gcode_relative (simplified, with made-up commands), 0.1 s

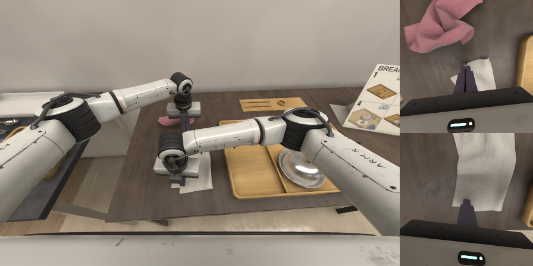R 316 67 839, 0 0 -100, -8 -100 0, 0. L 552 64 854, 0 0 -100, 6 -100 0, 2. Base. Head 0 52. Camera 145 0 1361, 62 0 -78, 0 -100 0

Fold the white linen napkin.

T1 G91 G1 X0.1 Y-1.1 Z0.0 A0.0 B0.0 C0.0 S40.0
T2 G91 G1 X0.0 Y0.0 Z0.0 A0.0 B0.0 C0.0 S2.6
